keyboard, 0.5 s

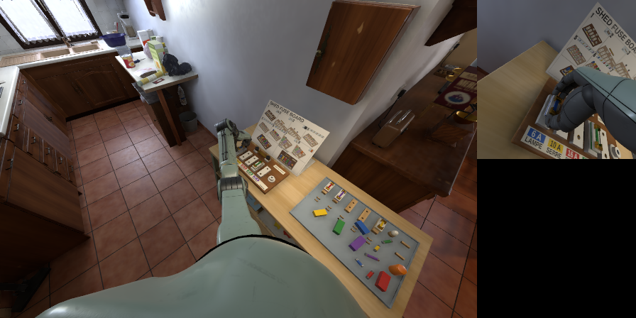R 15 723 719, 0 100 0, 77 0 63, 52, tips 19 21 149, 30 92 150, 8 92 149, -13 52 67. Base. Camera 1614, 0 76 65, 100 0 0

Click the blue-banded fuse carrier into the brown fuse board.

> f15 x15
